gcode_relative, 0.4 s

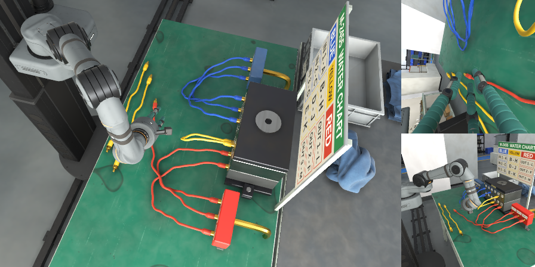R 464 -74 90, 1 82 -57, 86 -30 -41, 33. Base. Camera 717 -647 1081, -6 48 -88, 97 23 6

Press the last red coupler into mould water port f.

G91 G1 X-28.0 Y15.2 Z-22.9 A0.0 B0.1 C10.3 S33.0
